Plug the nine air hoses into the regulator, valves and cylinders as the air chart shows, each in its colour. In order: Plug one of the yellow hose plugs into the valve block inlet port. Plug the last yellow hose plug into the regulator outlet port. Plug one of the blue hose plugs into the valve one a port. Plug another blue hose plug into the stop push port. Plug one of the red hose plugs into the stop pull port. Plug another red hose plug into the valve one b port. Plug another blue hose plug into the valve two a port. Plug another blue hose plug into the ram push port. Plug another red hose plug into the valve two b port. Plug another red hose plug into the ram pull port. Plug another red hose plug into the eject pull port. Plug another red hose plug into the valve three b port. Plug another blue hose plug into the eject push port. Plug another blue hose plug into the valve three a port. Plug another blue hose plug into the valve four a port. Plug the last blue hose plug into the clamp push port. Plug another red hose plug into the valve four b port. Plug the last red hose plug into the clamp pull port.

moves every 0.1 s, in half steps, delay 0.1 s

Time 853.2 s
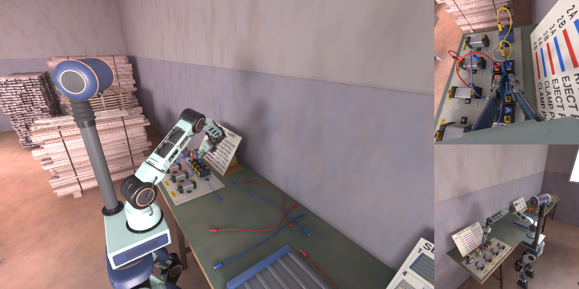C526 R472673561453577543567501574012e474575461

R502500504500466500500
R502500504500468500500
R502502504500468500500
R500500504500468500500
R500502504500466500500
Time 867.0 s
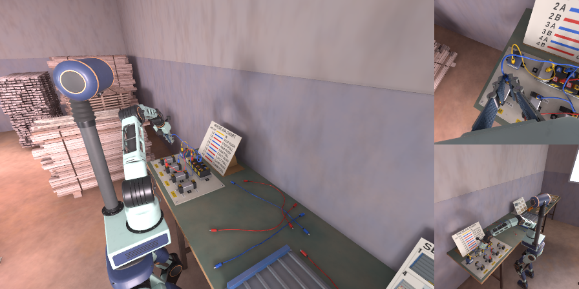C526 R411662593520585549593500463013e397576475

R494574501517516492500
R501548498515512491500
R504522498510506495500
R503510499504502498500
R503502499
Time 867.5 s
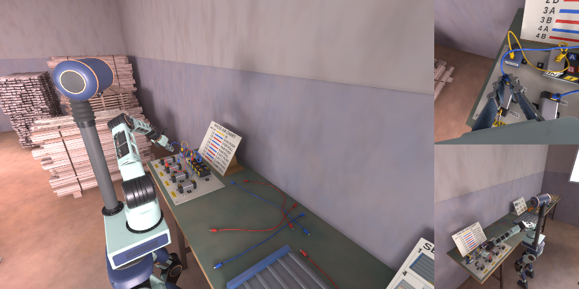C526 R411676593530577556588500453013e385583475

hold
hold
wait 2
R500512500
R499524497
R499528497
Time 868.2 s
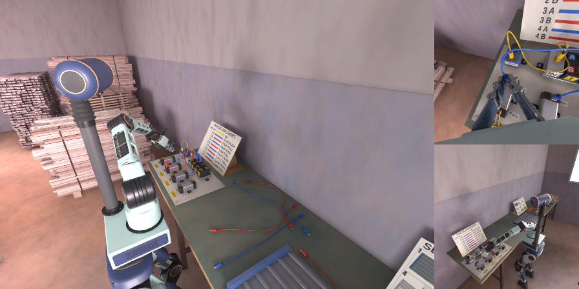C526 R411678593530577556588499453013e385584475

R498522499
R499514502
R500512500
R501514498
R501516498
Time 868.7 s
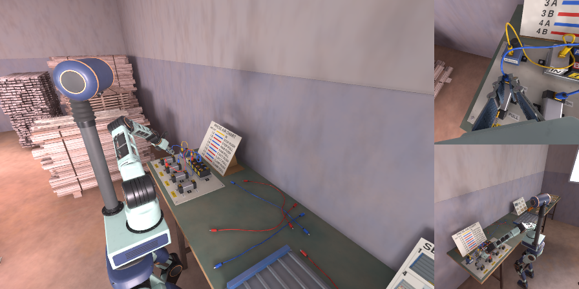C526 R411683593530577556588499453013e384587476

R501516498
hold
R501512498
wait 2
R501518498
R500524496
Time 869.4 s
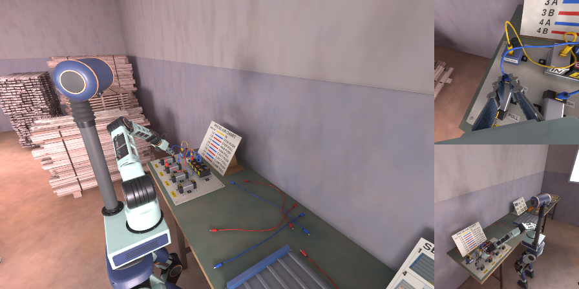C526 R411683593530576557589500453013e384587476

R500528496
R500532496497502501500
R500536496
R500538496
hold
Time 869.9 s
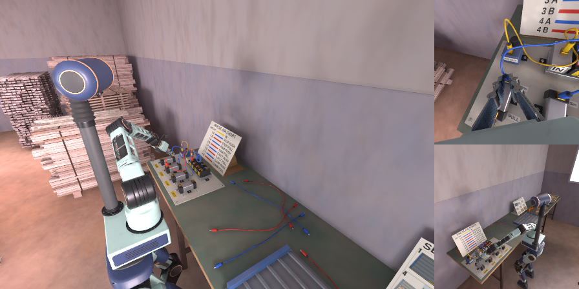C526 R411685593531575559588500453013e382589476

hold
R500518496
R501506498
R500498500
R500494500
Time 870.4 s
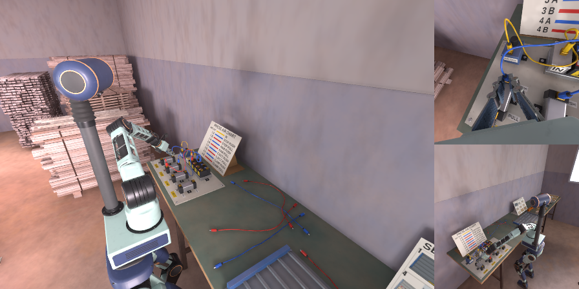C526 R411685593531576557588500453013e383588476

R500494500
hold
R500494500
hold
R500494500500500500510
R500496500500500500508
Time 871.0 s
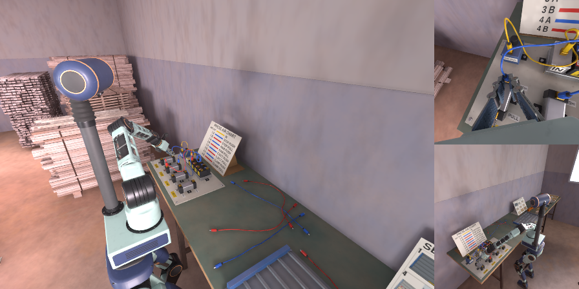C526 R411685593531577556588499453013e384588477

R498504499
hold
R499500497
R493480486
R487456475497502501500
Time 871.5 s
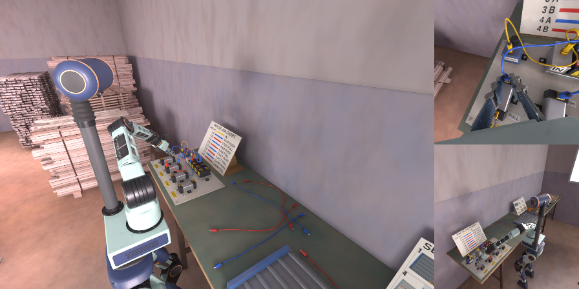C526 R410684592531577556588499453021e383587476

R492424478488506507500
R504402486481510511500
R518396483474510514500
R524400473472512518507
R539408458471514519500
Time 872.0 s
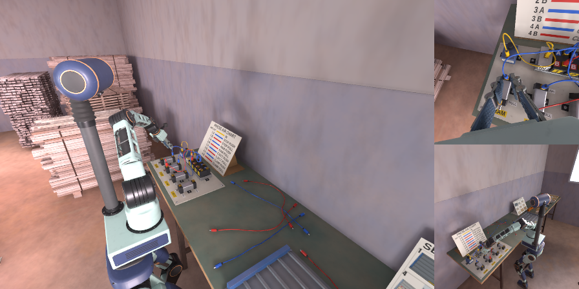C526 R411662587527587542585499447021e395574473

R553422444470514521500
R564446430470514521500
R571468422473514520500
R573490419476514518500
R576502415479514518500e543470480
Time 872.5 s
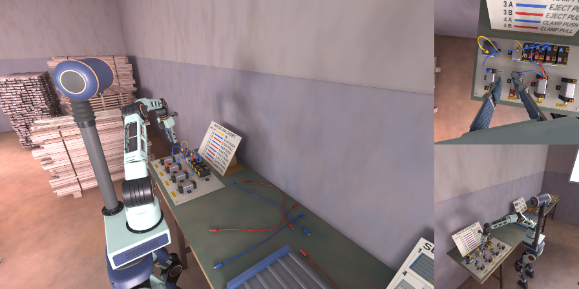C526 R426646570514598517577500436028e411564470

R575510413479514518500e541474481
R573512412479514518500
R571516412479514518500
R567518410480514520500
R562522411480514520500
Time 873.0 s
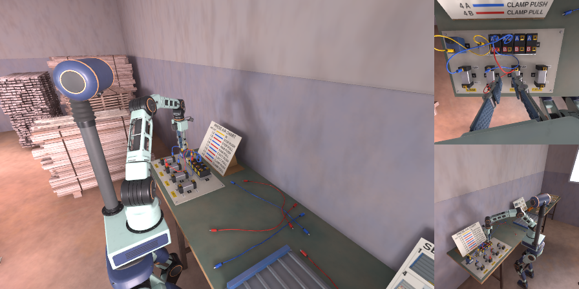C526 R446649546498600498568500427028e423558465

R562524411482516521500
R561526408482516521500
R558526409482516521500
R555530407483516522500e545506500
R554532409483516522500
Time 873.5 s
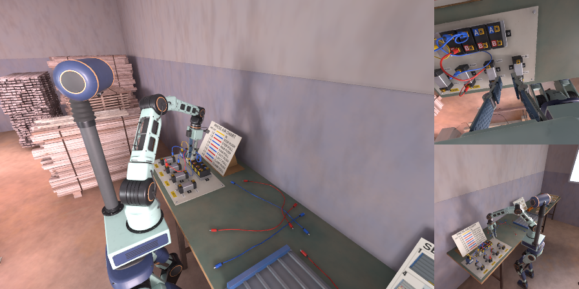C526 R462656521476596484556500417028e436557463

R552532408485516524500
R553532406486516522500
R553532406487516520500
R550530406490516520500
R550530406491516518500
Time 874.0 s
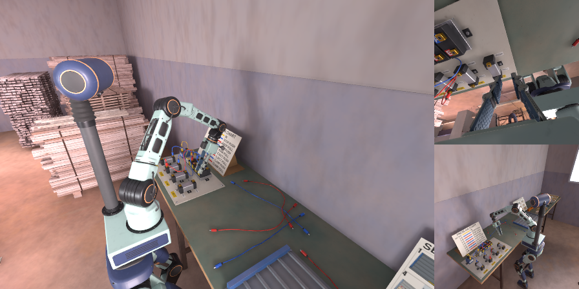C526 R476664496454586478543500410028e452560462

R550530406492516516500e555524495
R549530405492514516500
R549532405493514515500
R550530404495514511500
R547530404496514509500
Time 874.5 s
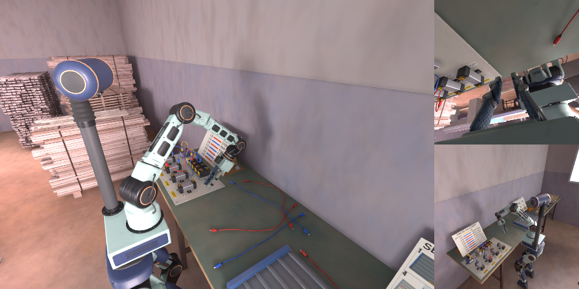C526 R489672471438576481529500404028e468567458

R547530402496514509500
R547530404497514508500e560534477
R546530406497516508500e559536474
R543532404497516508500e565542466
R540536404499516509500e564546460
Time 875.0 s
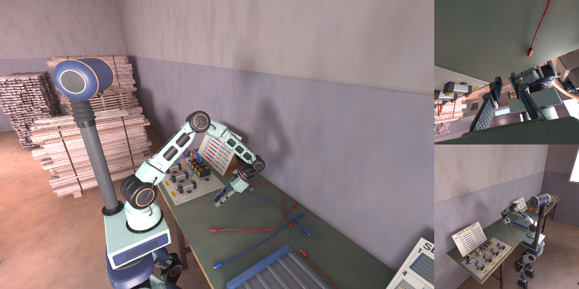C526 R502680445429570490515500401028e485577450

R533534412499514509500
R521530430499512509500
R510524454498510506500
R503514476498506503500
R501504491499502502500
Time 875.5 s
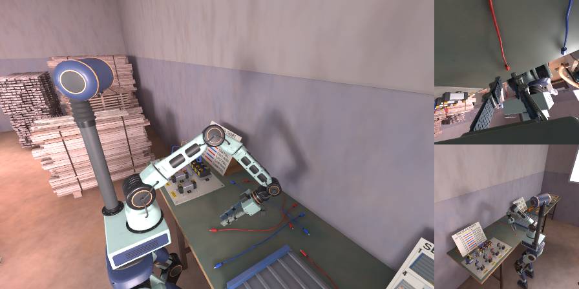C526 R508688426423564498503500400028e497586442

hold
hold
R500502500
hold
R500500500
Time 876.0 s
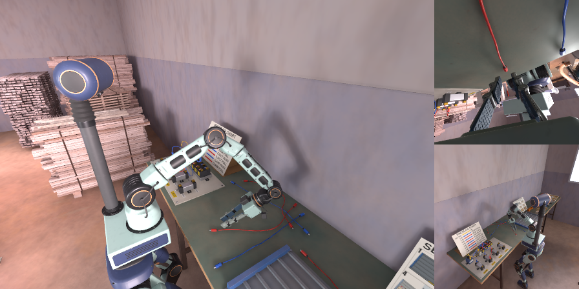C526 R508689426423564498503500400028e497587442

hold
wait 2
R484516499
R467530500500502500500
R458538502
R460538500500502500500
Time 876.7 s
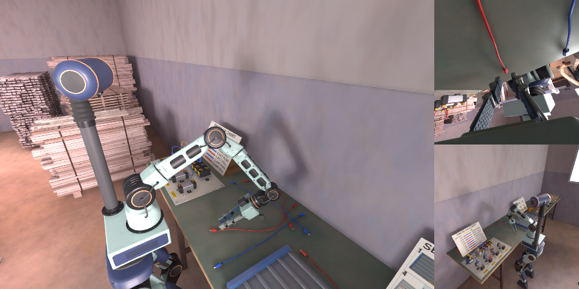C526 R503693426423564499502500400028e496587443

R465532499
R476524501
R490514501
R497510501
R500506500
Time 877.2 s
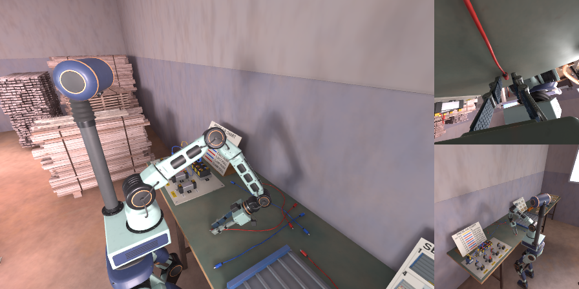C526 R497699426423563499501500400028e496588444

R500506500
hold
R500506500501502498472
hold
hold
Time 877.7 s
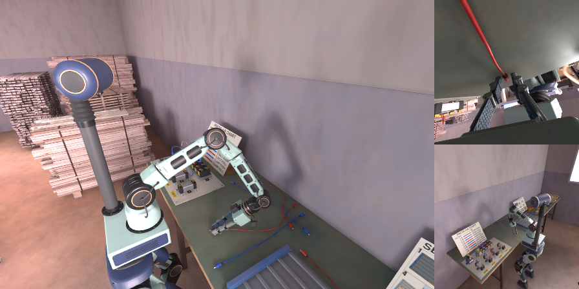C526 R497700425423564500500500400017e497588444

hold
hold
hold
hold
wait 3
R502480504500500496500
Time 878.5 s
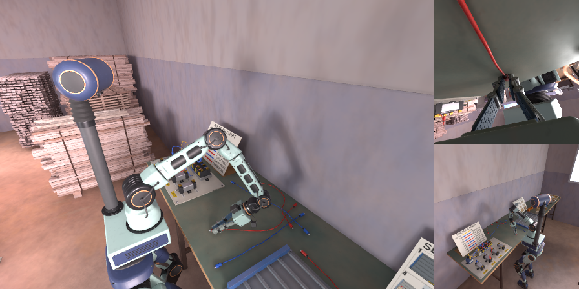C526 R497700425423564500500500400012e497588444

R508454503500500488500
R522430500500496478500e450424504
R538418500501490472500e438416503
R550410504502484471500
R560406503502482471500
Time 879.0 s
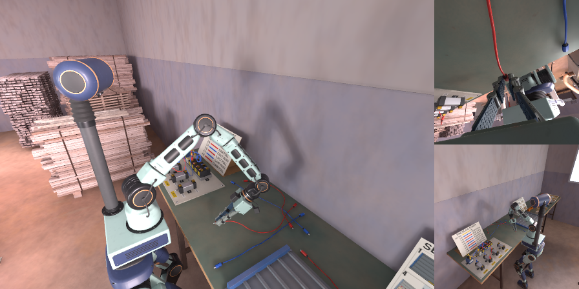C526 R504682426438578496507501400013e483569443

R563408502501482472500
R565408502502482471500
R567408500505484470500
R568410501506488468500
R569412499506492468500
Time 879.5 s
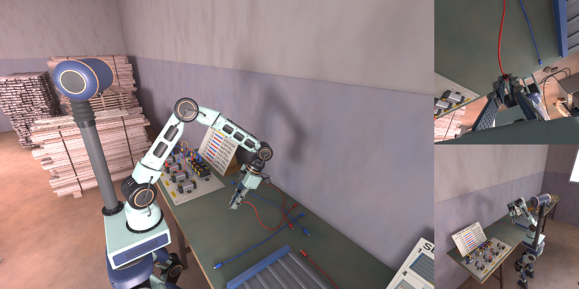C526 R522657426464593492522500402013e469553436

R569412499507494467500
R572412499508496465500e460468474
R570414498508498465500e463474476
R570414498509502463500
R571414496509504463500
